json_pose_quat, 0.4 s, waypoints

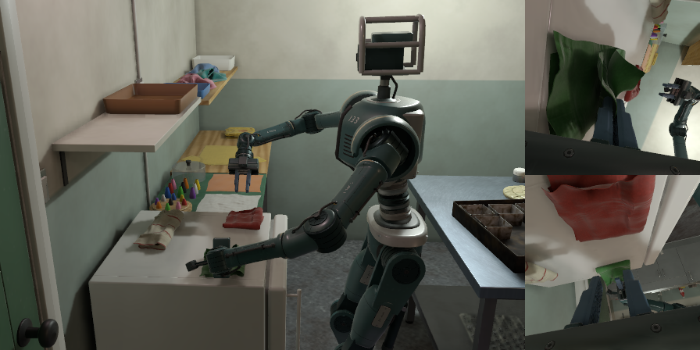R 487 -175 128, 0 77 -64, -100 0 0, 28. L 504 197 49, 9 -91 -40, 4 -40 92, 2. Base. Camera 291 1581 773, 6 -95 -32, -100 -7 0
{"right": {"position": [0.487, -0.175, 0.128], "rotation": [0.298, -0.642, 0.639, 0.301], "gripper": 0.028}, "left": {"position": [0.504, 0.197, 0.049], "rotation": [0.547, 0.836, 0.040, 0.026], "gripper": 0.002}, "base": [0.000, 0.000, 0.000]}

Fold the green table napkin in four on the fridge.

{"right": {"rotation": [0.299, -0.641, 0.639, 0.303]}, "left": {"position": [0.503, 0.209, 0.053], "rotation": [0.593, 0.804, 0.039, 0.027], "gripper": 0.004}}
